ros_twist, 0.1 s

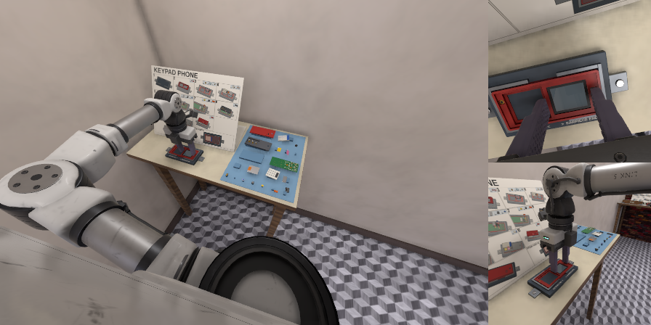R 647 382 33, 0 0 -100, -8 -100 0, 48. Camera 244 20 530, 62 17 -77, 27 -96 0

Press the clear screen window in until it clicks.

twist: {linear: {x: 0.000, y: 0.000, z: 0.000}, angular: {x: 0.00, y: 0.00, z: 0.00}}
gripper: {position: 0.008}
